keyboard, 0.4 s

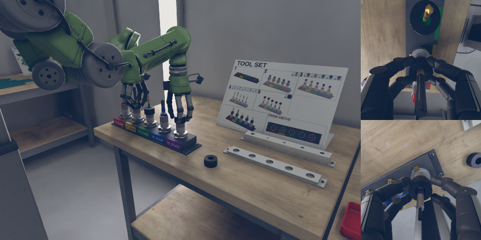R -13 307 784, 0 100 0, 40 0 -92, 34, tips 18 -25 147, 18 25 146, -18 26 147, -18 -25 146. L -197 307 948, 0 100 -1, -62 -1 -79, 18, tips 19 17 145, 18 -17 145, -18 -17 145, -18 17 145. Base. Camera 425, -1 38 93, 100 4 0

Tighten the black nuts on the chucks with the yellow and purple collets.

R> q45 x7 thumb 0 6 0 index 0 -4 0 middle 0 -6 0 ring 0 5 0 L> x15
